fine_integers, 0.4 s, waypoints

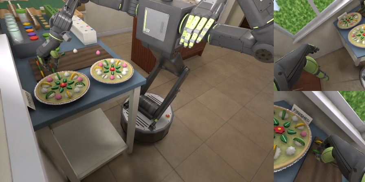R 627 -197 900, -1 0 -100, 98 -18 -1, 5, tips 15 32 124, 16 61 126, 7 44 74, -10 40 66, -21 39 60. L 297 308 1145, 0 0 -100, -100 0 0, 96, tips 15 12 123, 21 -106 124, 4 -106 125, -13 -107 122, -28 -104 102. Base. Camera 809 503 1339, -57 -47 -68, -69 72 8
62652,-19720,89981,-24142,-20058,110,548,1549,3219,12446,1554,6134,12562,661,4399,7435,-970,4019,6585,-2143,3891,5980,29729,30763,114523,22207,-22192,-13,9600,1509,1201,12308,2108,-10567,12423,400,-10620,12530,-1252,-10689,12154,-2812,-10438,10222,0,0,0

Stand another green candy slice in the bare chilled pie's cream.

62642,-19732,89656,-24143,-20063,89,0,1452,3840,12446,1606,5334,12562,657,4403,7449,-974,4086,6521,-2124,3884,5984,29733,30760,114524,22210,-22198,-14,9600,1509,1200,12308,2108,-10564,12424,400,-10618,12530,-1252,-10691,12153,-2812,-10437,10222,1,-2,0
